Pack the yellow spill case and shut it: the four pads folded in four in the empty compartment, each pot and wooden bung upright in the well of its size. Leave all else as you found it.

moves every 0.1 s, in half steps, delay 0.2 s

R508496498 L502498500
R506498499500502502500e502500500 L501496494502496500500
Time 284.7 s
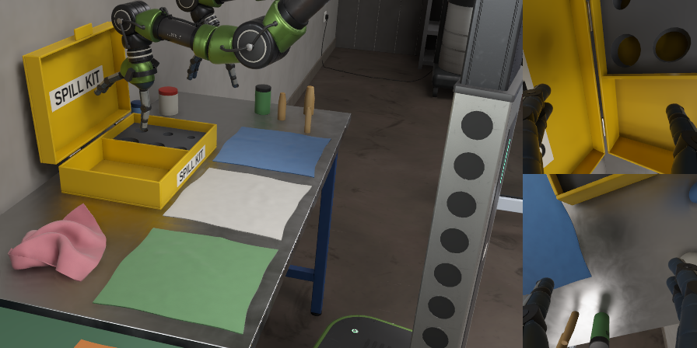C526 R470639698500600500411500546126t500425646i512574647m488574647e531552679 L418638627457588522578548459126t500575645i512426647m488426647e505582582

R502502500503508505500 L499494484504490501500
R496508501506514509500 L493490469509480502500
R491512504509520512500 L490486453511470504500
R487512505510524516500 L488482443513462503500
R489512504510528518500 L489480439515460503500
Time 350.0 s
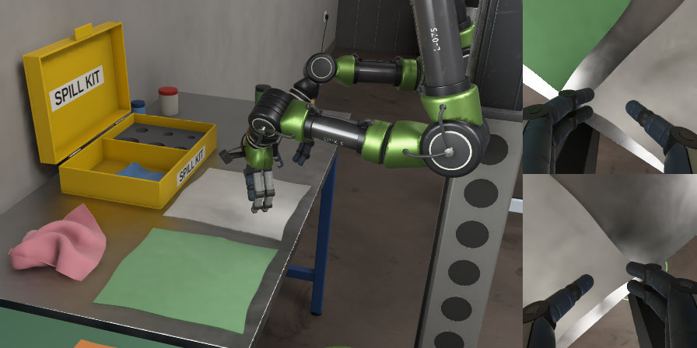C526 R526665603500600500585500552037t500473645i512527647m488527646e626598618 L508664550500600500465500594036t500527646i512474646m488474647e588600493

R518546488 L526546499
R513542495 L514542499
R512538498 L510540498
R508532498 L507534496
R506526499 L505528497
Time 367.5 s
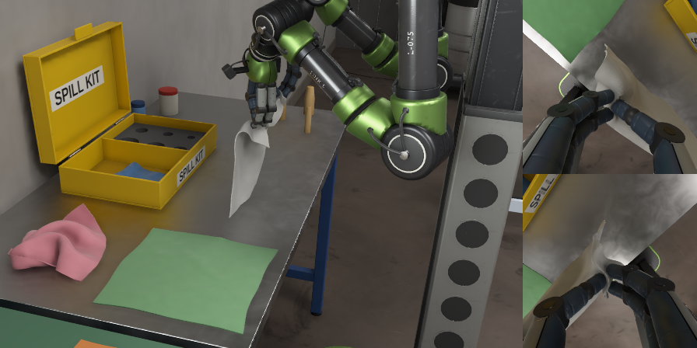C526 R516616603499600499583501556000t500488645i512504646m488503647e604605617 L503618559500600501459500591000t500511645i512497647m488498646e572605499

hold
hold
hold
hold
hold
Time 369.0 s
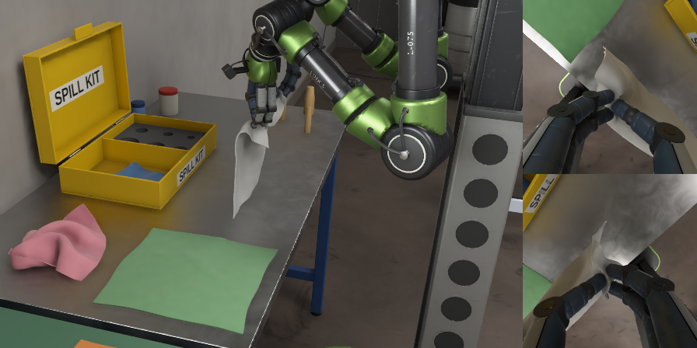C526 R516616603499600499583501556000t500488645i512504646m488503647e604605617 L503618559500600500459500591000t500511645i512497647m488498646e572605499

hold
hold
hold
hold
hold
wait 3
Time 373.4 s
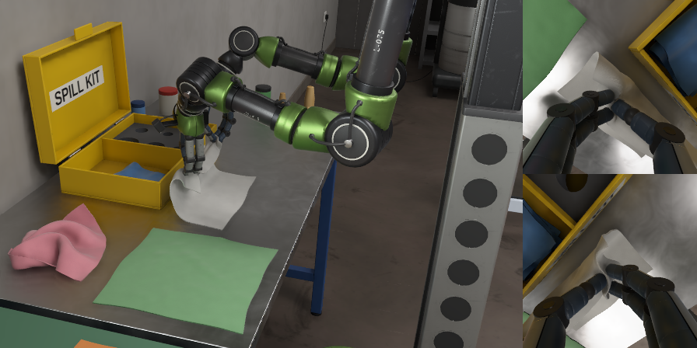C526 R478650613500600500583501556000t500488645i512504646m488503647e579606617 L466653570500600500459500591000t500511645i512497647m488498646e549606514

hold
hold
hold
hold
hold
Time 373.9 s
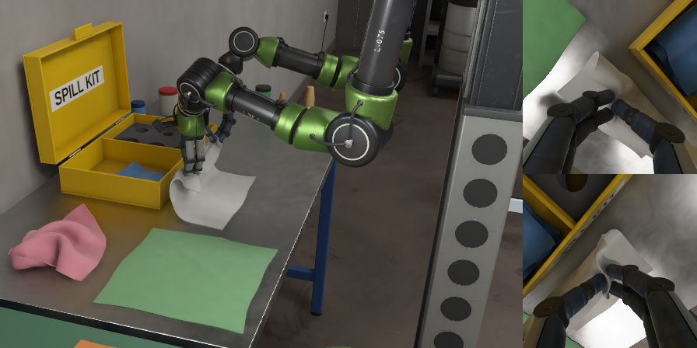C526 R478650613499600500583501556000t500488645i512504646m488503647e579606617 L466653570500600500459500591000t500511645i512497647m488498646e549606514

hold
hold
hold
hold
hold
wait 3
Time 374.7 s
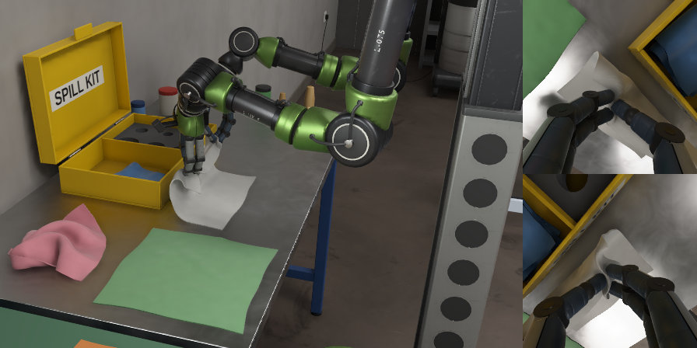C526 R478650613499600500583501556000t500488645i512504646m488503647e579606617 L466653570500600500459500591000t500511645i512497647m488498646e549606514

hold
hold
hold
hold
hold
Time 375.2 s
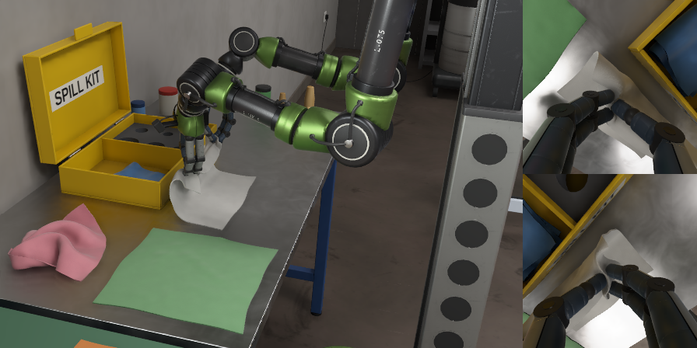C526 R478650613499600500583501556000t500488645i512504646m488503647e579606617 L466653570500600500459500591000t500511645i512497647m488498646e549606514

hold
hold
hold
hold
hold
hold
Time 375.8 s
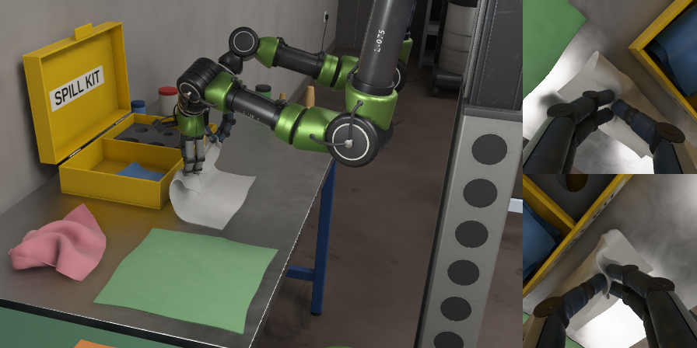C526 R478650613499600500583501556000t500488645i512504646m488503647e579606617 L466653570500600500459500591000t500511645i512497647m488498646e549606514

hold
hold
hold
hold
hold
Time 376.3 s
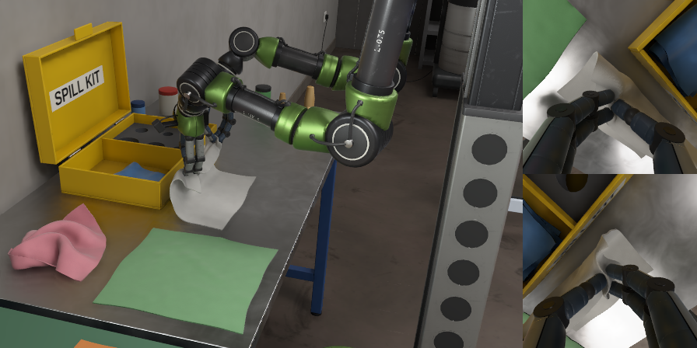C526 R478650613499600500583501556000t500488645i512504646m488503647e579606617 L466653570500600500459500591000t500511645i512497647m488498646e549606514

hold
hold
hold
hold
hold
hold
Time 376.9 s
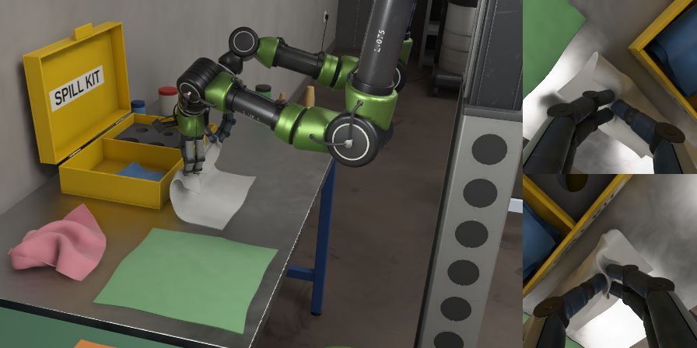C526 R478650613499600500583501556000t500488645i512504646m488503647e579606617 L466653570500600500459500591000t500511645i512497647m488498646e549606514

hold
hold
hold
hold
hold
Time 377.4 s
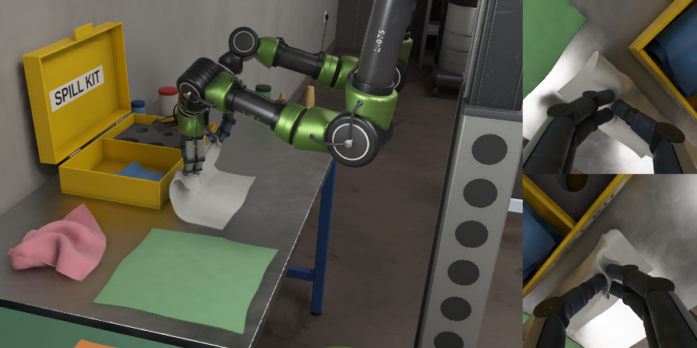C526 R478650613499600500583501556000t500488645i512504646m488503647e579606617 L466653570500600500459500591000t500511645i512497647m488498646e549606514

hold
hold
hold
hold
hold
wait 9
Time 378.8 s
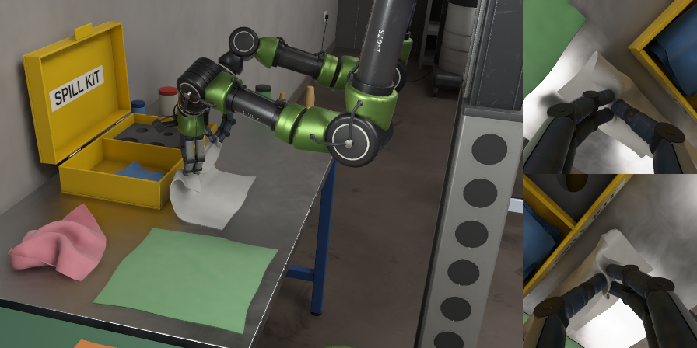C526 R478650613499600500583501556000t500488645i512504646m488503647e579606617 L466653570500600500459500591000t500511645i512497647m488498646e549606514

hold
hold
hold
hold
hold
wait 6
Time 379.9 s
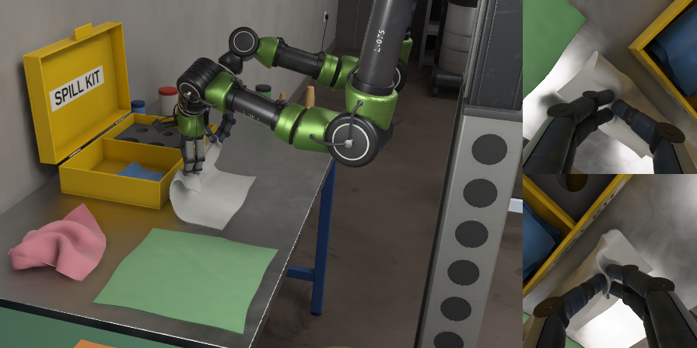C526 R478650613499600500583501556000t500488645i512504646m488503647e579606617 L466653570500600500459500591000t500511645i512497647m488498646e549606514

hold
hold
hold
hold
hold
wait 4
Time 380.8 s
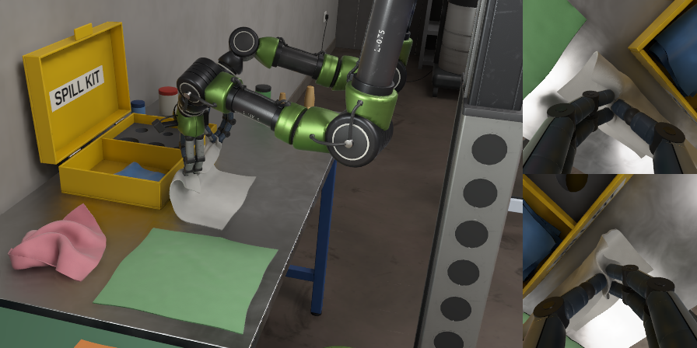C526 R478650613499600500583501556000t500488645i512504646m488503647e579606617 L466653570500600500459500591000t500511645i512497647m488498646e549606514

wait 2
R506506499 L504506497
R510514498 L507514496
R518528496 L511524496
R523536495 L516530497
R529542492 L519536494
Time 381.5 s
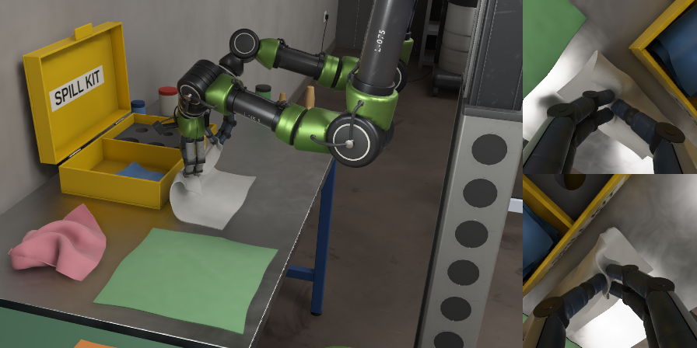C526 R480653613499600500583501556000t500488645i512504646m488503647e580606617 L467655570500600500459500591000t500511645i512497647m488498646e550606513

R531544492 L523538493
R531542492 L525538493
R533542491 L527536492
R533540491 L527536490
R533540491 L529536490
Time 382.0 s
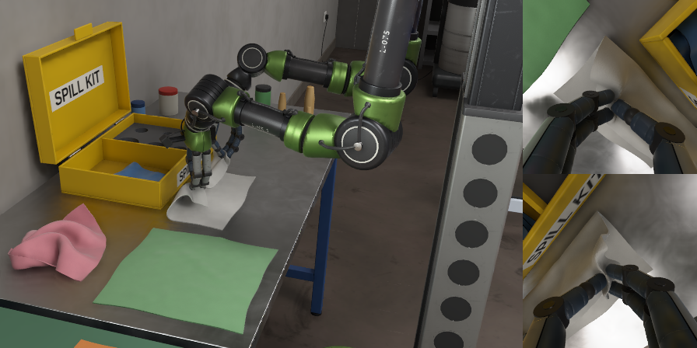C526 R485661611499600500583501556000t500488645i512504646m488503647e586607616 L471663569500600500459500591000t500511645i512497647m488498646e554607511

R533542491 L529536490
R531542492 L527538490
R531544493 L527540490
R527542494 L523538493
R523538495 L519532494
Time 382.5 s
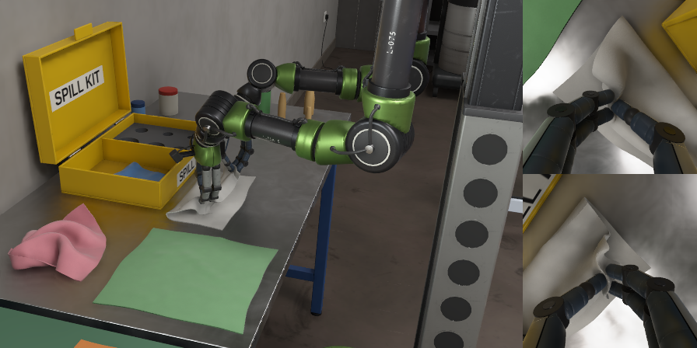C526 R491670610499600500583501556000t500488645i512504646m488503647e592607616 L476671567500600500459500591000t500511645i512497647m488498646e559607509

R520530496 L515526495
R512518498 L509516496
hold
hold
hold
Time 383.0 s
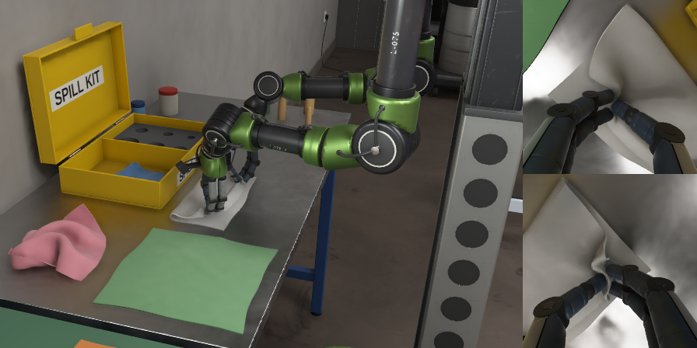C526 R494676609499600500583501556000t500488645i512504646m488503647e595606616 L479675566500600500459499591000t500511645i512497647m488498646e560607508

R505502503t500525486i500482490m500480489 L505504495m500517490
R507502505t500516491i500491494m500490493 L507504492t500484491i500510493m500508494
R509502504t500499498i500509499m500508498 L506504491t500502498i500492499m500490500
R511502506t500486501i500520501m500518500 L506504491t500515500i500479500m500481500
R511502506t500483501i500522501m500522501 L506502489t500518501i500478500m500477501
R509500506t500483501i500521501m500520501 L506500491t500519502i500481501m500481501
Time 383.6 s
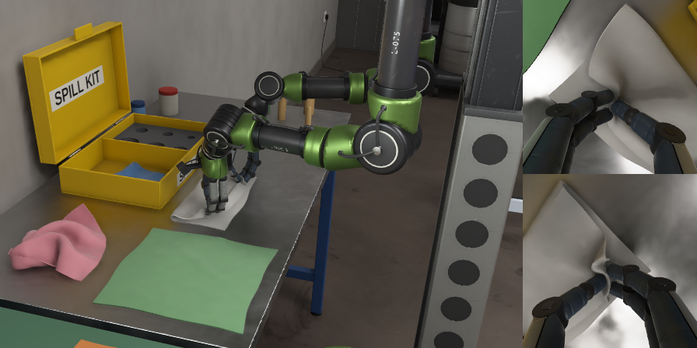C526 R495676609499600499583501556006t500486644i512510645m488508645e595606616 L479676565500600500459499591005t500513644i512491646m488491645e561607507

R509500504t500487501i500516501m500511501 L506500491t500514501i500491500m500490501
R509500504t500491500i500512500m500504500 L506502491t500510501i500497501
R509500504t500494501i500509501 L506502491
R509500504t500502499i500499500m500497499 L506502491
R507500505t500513497i500490499m500492498 L504502491t500502501i500501500
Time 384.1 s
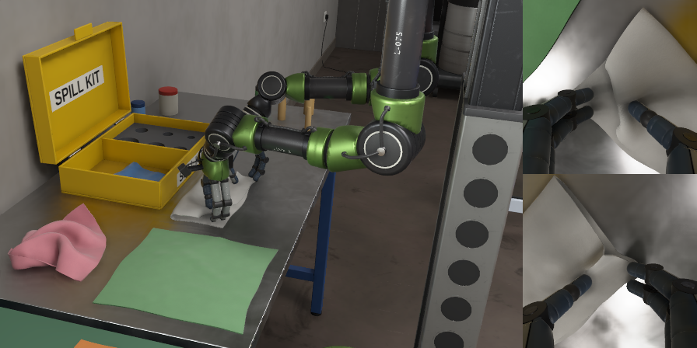C526 R497676610499600500583501556043t500468645i512530646m488526647e597606615 L480676564500600501459499591041t500532645i512473647m488474647e563606507

R507500505t500522494i500483497m500485496 L505502493t500500501
R507500503t500524492i500481495m500483495 L505502495t500497501
Rt500514496i500487497m500489497 Lt500495500
Rt500503501i500495500m500496500 Lt500494500
Rt500496504i500501502m500501502 Lt500494500
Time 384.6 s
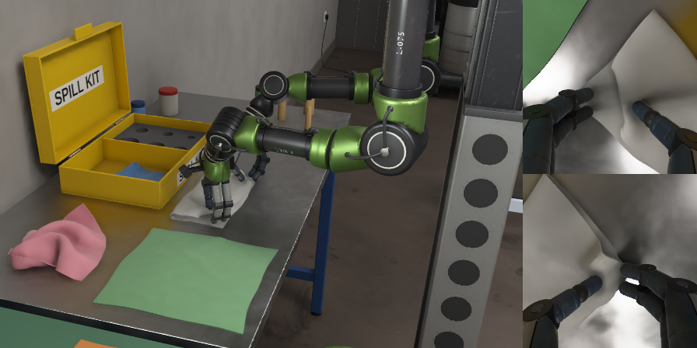C526 R498676611499600500583501556006t500490639i512514643m488512642e598606615 L481675563499600501459499591043t500534646i512474647m488474647e564606506

Rt500494504i500503503m500503503 Lt500495500
Rt500495503 Lt500496500
Rt500496502i500502502m500502502 Lt500496500
Rt500497502i500502501
R500498500i500502501m500501501 L504502497
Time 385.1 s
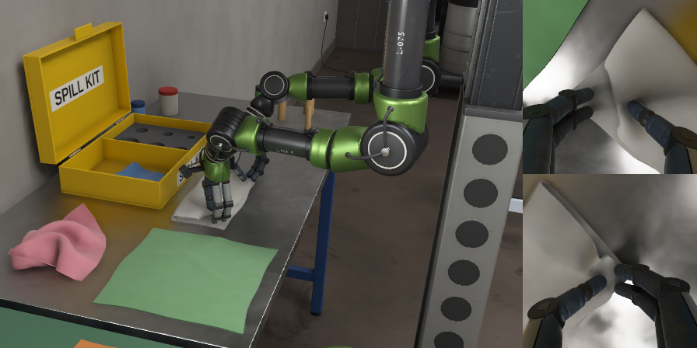C526 R498676611499600500583501556011t500486643i512514645m488513645e598606615 L481675562499600501459499591036t500527646i512474647m488474647e564606506

R500488500t500495501i500505501m500504501 L504490497
R502474500t500489501i500511501m500511501 L504472497
R502458500500496500500t500484501i500516501m500517501 L502446498t500500499
R502448498500492500500t500486501i500514501m500515501 L499424496500502500500t500501500
R491446488500482500500i500509500m500510500 L497414484t500502500
R481452475500470500500 L492414469500504500500
